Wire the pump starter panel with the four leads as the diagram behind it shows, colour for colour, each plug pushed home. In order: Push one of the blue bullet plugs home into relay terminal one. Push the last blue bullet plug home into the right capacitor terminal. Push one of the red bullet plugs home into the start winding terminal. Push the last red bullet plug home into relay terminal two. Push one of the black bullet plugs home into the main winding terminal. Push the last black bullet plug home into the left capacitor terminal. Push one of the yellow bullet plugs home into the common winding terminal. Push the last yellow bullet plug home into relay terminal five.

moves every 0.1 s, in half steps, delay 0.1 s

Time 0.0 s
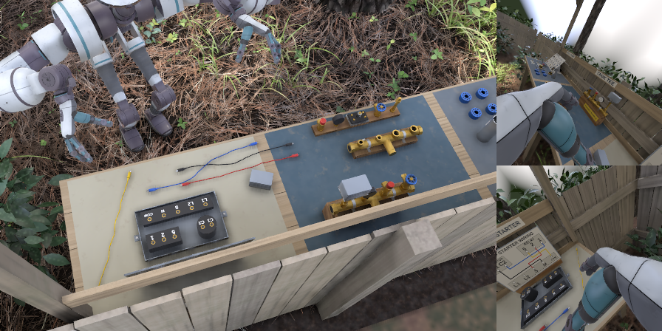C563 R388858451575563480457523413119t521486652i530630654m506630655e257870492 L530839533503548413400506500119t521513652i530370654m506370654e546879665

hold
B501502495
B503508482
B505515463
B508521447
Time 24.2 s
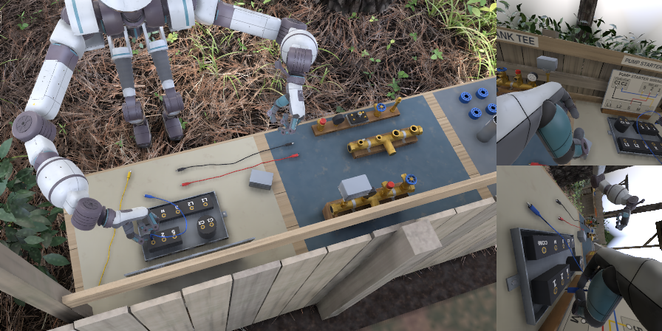C563 R438897376553567448574493567000t524543633i527568636m509556578e324877471 L547855468445574462443500583012t524465633i526419635m509445593e569881605

hold
hold
hold
hold
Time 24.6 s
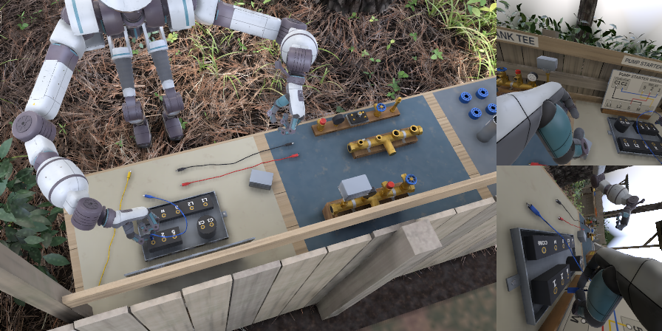C563 R438897376553567448574493566000t524543633i527568636m509556579e324877471 L547855468445574462443500583012t524465633i526419635m509445593e569881605

R499510497499500497500
R500520496498500495500
R500526496501500494500
R499524497501500494500
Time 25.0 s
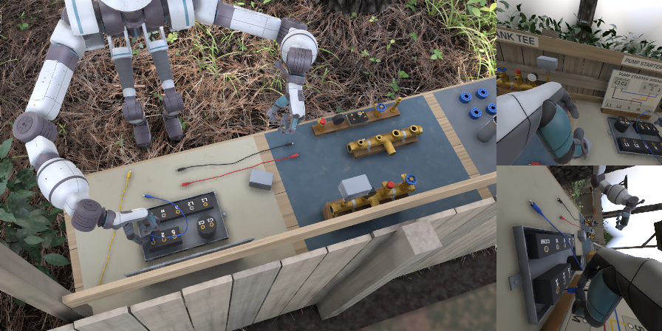C563 R438900376555565448574491567000t524543633i527568636m509556579e324880471 L547855468445574462443500583012t524465633i526419635m509445593e569881605

R499514497500500496500
R500508500
R502502501501500498500
hold
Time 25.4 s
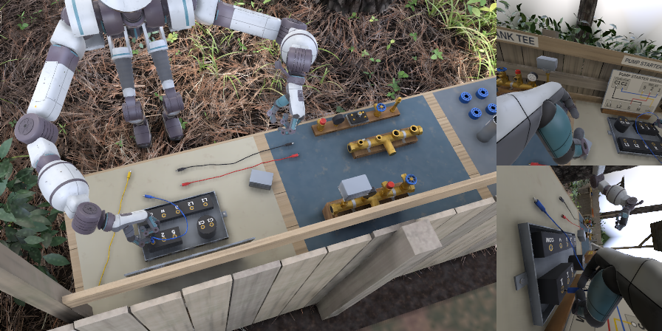C563 R438902375557564448574489566000t524543633i527568636m509556579e324882472 L547855468445574462443500583012t524465633i526419635m509445593e569881605

hold
hold
R499502502
R499504502
R499506502
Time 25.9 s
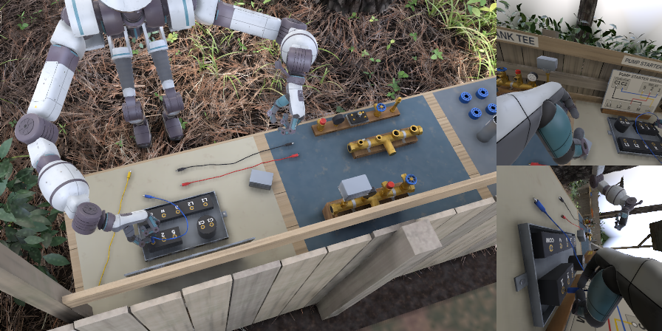C563 R438903376557564448574488566000t524543633i527568636m509556579e324883472 L547855468445574462444500583012t524465633i526419635m509445593e569881605

R499506502
R500508500
R498508499
hold
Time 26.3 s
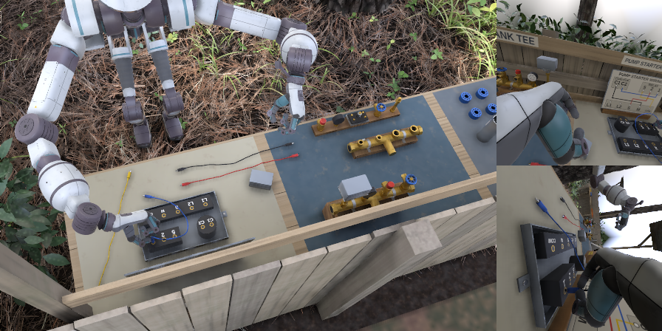C563 R438904376557564448574488566000t524543633i527568636m509556579e324883472 L547855468445574462443500583012t524465633i526419635m509445593e569881605

R500506500i501495497
Rt500506498i501494497
Rt501507497i501493496
hold
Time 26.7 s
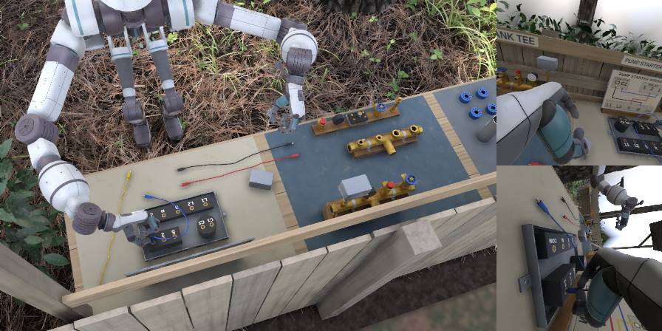C563 R438904376557564448574488566000t524543633i527568636m509556579e324883472 L547855468445574462444500583012t524465633i526419635m509445593e569881605

Rt502508496i502492495m500500499
Rt502511495i503489494m501500500
R499506497t503519490i504482488m500500501
R498510495t504526485i504476483
R498512495
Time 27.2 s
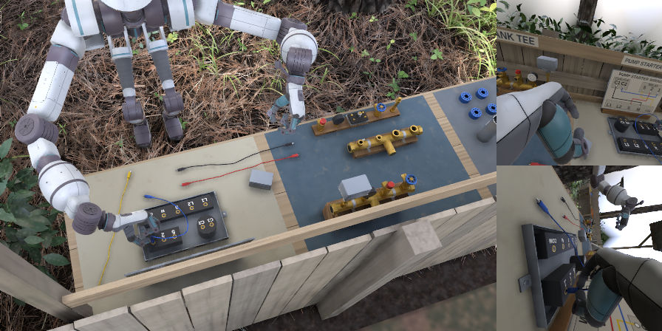C563 R438904376557564448574488566000t524543633i528568636m509556580e324884472 L547855468445574462443500583012t524465633i526419635m509445593e569881605

R500516496t505527484i505475482m500500499
R502518497
R503520495
R500520496
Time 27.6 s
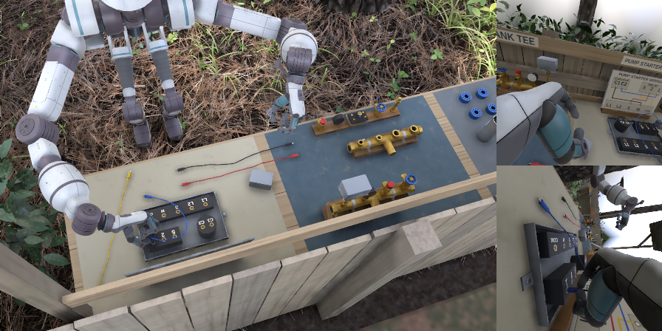C563 R438905375557564448574488566000t523544633i527568636m509556579e324884472 L547855468445574462443500583012t524465633i526419635m509445593e569881605

R500518496
R499516497
hold
hold
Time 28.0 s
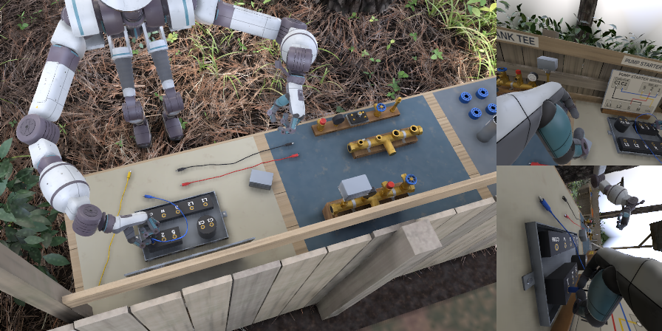C563 R438906375557564448574488566000t523544633i527568636m509556579e325884472 L547855468445574462443500582012t524465633i526419635m509445593e569881605

hold
R501518498
hold
R501520498
R503520499
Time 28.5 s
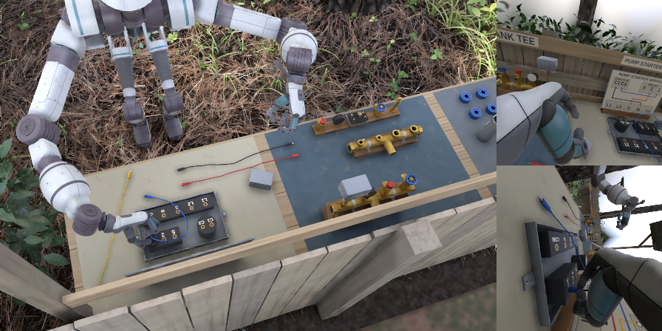C563 R438906375557564448574488566000t523544633i527568636m509556579e325885472 L547855468445574462444500583012t524465633i526419635m509445593e569881605

hold
hold
hold
Le505480512
Le509462528
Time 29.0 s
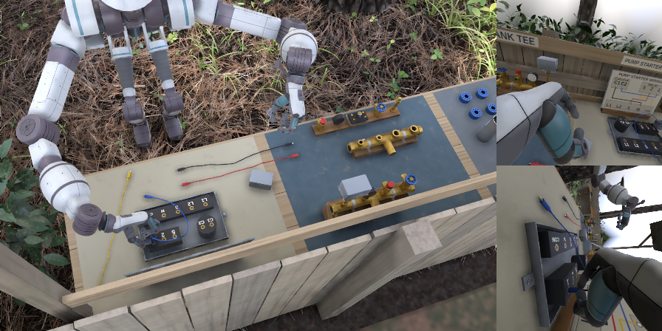C563 R438906375557564448574488566000t523544633i527568636m509556579e324885472 L547855468445574462444500583012t524465633i526419635m509445593e570880606

Le510454531
Le509454525
Le507460524
Le505462519
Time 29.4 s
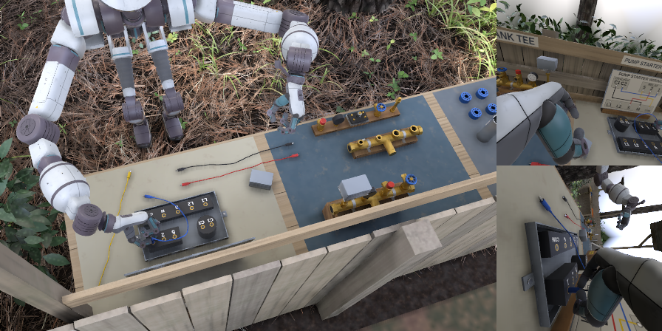C563 R438906375557564448574488566000t523544633i527568636m509556579e325885472 L547855468445575462444500583012t524465633i526419635m509445593e572871611

Re499500502 L499502497e506466517
Le504464518
Le503468515
L502504497e501472510
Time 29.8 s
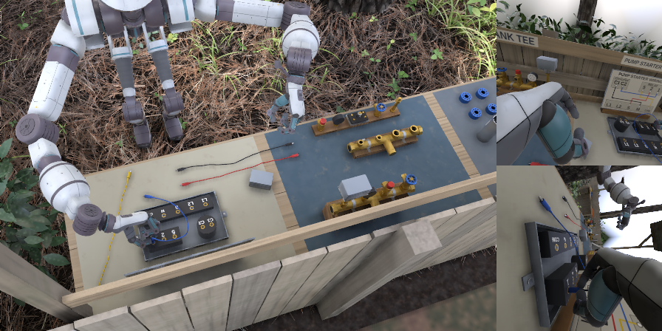C563 R438906375557564448574488566000t523544633i527568636m509556579e324884472 L546855468445575462444500583012t524465633i526419635m509445593e572864615

Le501474514
Le501474514
R501520498 Le501476510
Le500478512
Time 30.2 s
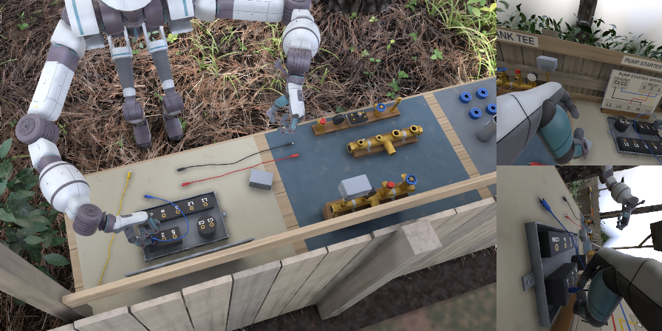C563 R438906375557564448574488567000t523544633i527568636m509556579e324884472 L547855468445574462444501583012t524465633i526419635m509445593e573859617

hold
hold
hold
hold
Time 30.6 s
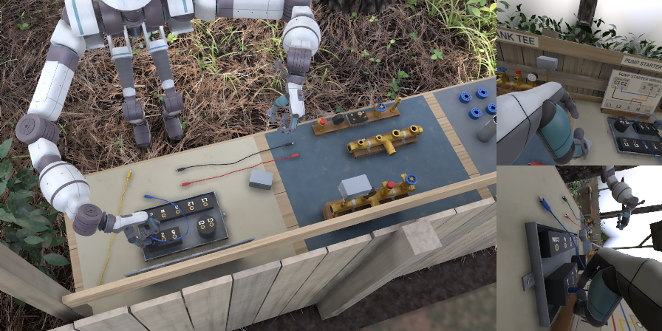C563 R438906375557564448574488567000t523544633i527568636m509556579e324884472 L547855468445574462443501583012t524465633i526419635m509445593e573857618

R501514498t505522487i505478485 L472508484501506494500
R501510498t502510496i502490495 L442518472501512487500
R501504498t500499500i500501500 L409528458499520477500e499502444
R498500499 L396532453499524472500
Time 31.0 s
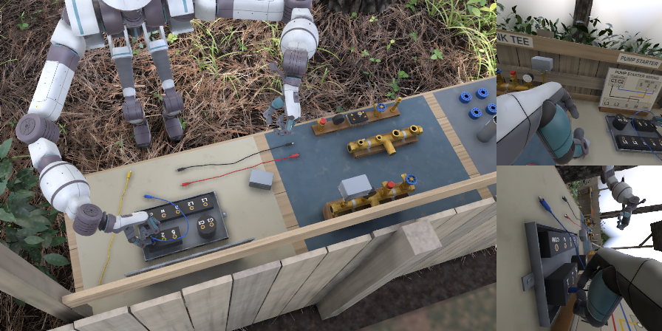C563 R438906375557564448574488566000t523544634i527568636m509556579e324883472 L539857465448578465448504586012t524465633i526419635m509445593e572858611

Rt500499500 L383532451499528470500
Rt500498500i500502500 L383536451501530469500
Rt500497500i500503500 L382536453501530469500e484504402
R496498503t500494500i499508500m500499503 L384536454500532470500e479500401
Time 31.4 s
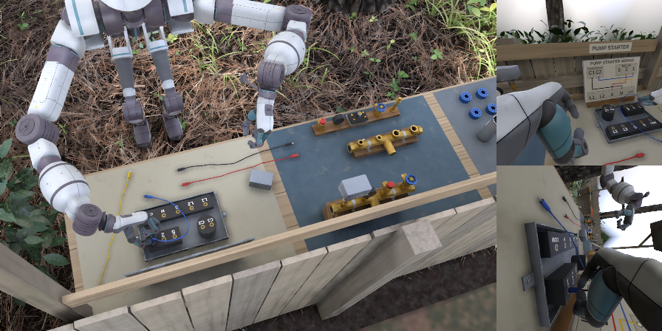C563 R438906375557564448574488566000t523543634i527570636m509556579e324883472 L516865455460588475469513594012t524465633i526419635m509445593e570859592

R480488519t501492500i499510499m500499507 L384536454499534470500e475502401
R463478534503502499500t501493500i499508499m500500507 L385538452500534470500e470504398
R452470542514516496500t501497500m500500508 L384538454500536470500e461502393
R452468542527532492500t501500500m500500507 L384540454502538471500e455502392
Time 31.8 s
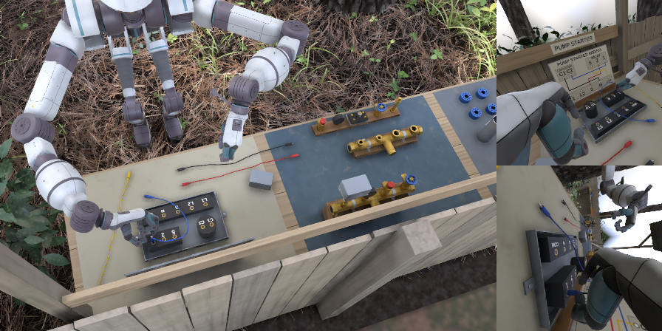C563 R433903380556565448575487565013t523535633i526580635m509555586e313883475 L492873445475595483495516599012t524465633i526419635m509445593e564860571

R457466540535540490500 L386544455501540473500e450504397
R461466538535542490500m500500503 L388548454502542476500e447504402
R463464534534542489500 L388548454500546479500e442508406
R465464533535544487500 L390550455499548481500e437514408
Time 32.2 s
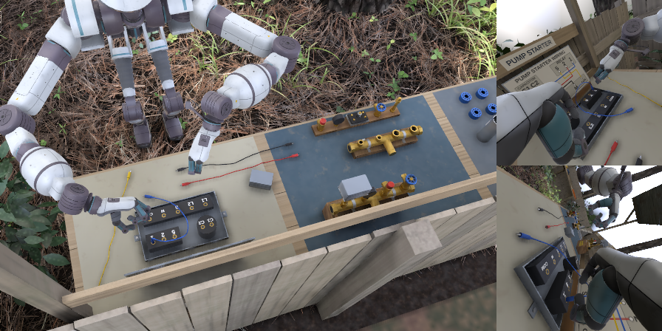C563 R424896388545574450588470536012t524535633i526581635m509555592e296878481 L469882436490599490527513595012t524465633i526419635m509445593e552860549

R467462534535544487500 L394554457495552484500e439520420
R469464535533544486500 L399556460492554486500e442526431
R470464534530542487500e441432531 L414552466484552487500e449530444
R472468535527540488500e447432530 L428550474480548487500e459532459
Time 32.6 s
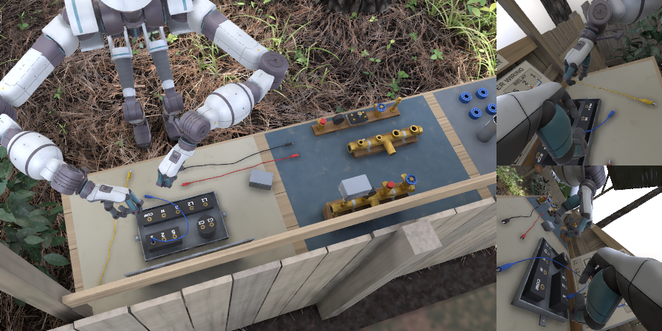C563 R417889395537581455590457498012t524535633i526581635m509555593e283866487 L448893427498599488562510578012t524465633i526419635m509445593e540865534

R472468537526540487500e453446531 L443544480477544483500e468524471
R472472542525538484500e457480531 L454542484477542480500e475520479
R470470545525538484500e461510533 L461540488476542477500e478514481
R465472551528542483500e460520535 L469544490474542472500
